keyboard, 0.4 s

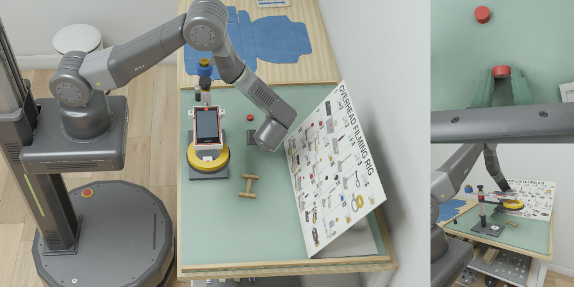R 138 1259 1129, -4 77 64, 100 1 5, 22. Base. Camera 1285, -1 75 66, 100 1 0

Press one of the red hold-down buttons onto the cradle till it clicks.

> z19
